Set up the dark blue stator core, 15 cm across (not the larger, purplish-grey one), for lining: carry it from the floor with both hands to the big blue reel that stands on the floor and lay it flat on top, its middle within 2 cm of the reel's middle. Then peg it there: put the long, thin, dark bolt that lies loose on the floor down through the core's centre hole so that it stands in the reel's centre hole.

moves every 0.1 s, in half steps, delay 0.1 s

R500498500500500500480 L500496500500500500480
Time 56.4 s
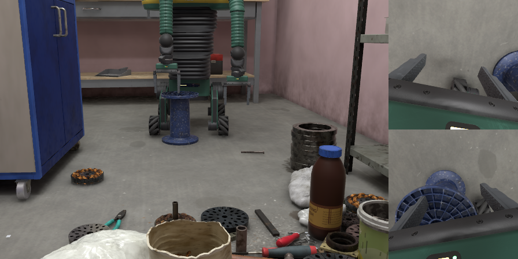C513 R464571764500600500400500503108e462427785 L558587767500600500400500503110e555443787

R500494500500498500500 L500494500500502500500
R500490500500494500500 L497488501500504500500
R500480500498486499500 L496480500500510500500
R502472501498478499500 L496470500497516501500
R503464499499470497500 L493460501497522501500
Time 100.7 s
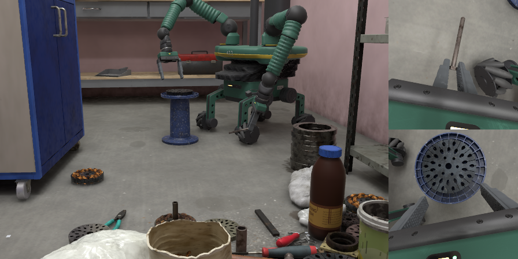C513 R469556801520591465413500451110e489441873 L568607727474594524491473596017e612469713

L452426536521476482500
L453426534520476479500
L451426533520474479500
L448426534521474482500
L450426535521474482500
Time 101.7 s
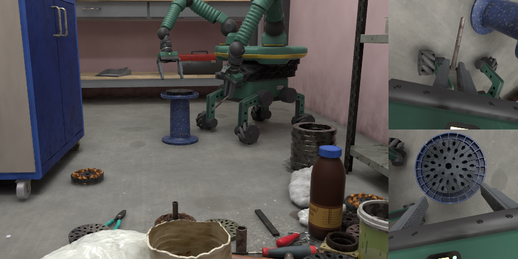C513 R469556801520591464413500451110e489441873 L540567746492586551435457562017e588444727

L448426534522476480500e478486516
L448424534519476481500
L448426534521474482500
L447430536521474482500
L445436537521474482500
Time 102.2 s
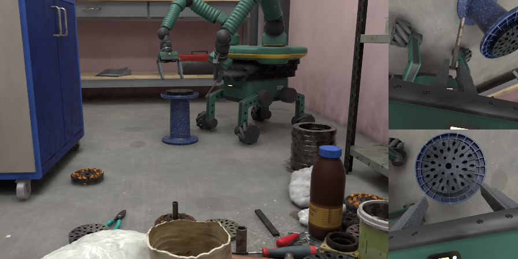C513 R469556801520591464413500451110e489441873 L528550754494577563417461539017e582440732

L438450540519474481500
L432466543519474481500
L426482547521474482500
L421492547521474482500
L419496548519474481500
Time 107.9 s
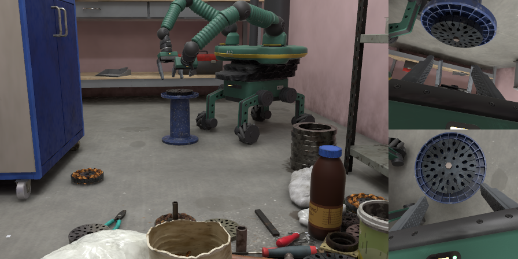C513 R469556801520591464413500451110e489441873 L484547767480551583403500476080e557467734

hold
L502498501
hold
L502498501
hold
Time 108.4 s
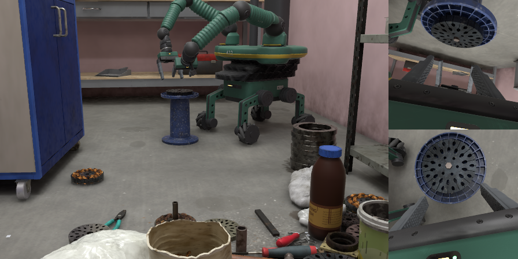C513 R469556801520591464413500451110e489441873 L484547767480551583403500476080e557467734

hold
hold
hold
hold
hold
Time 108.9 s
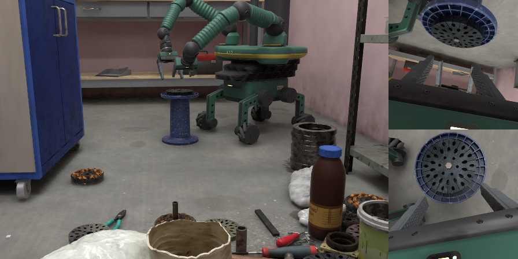C513 R469556801520591464413500451110e489441873 L484547767480551583403500476080e557467734

done
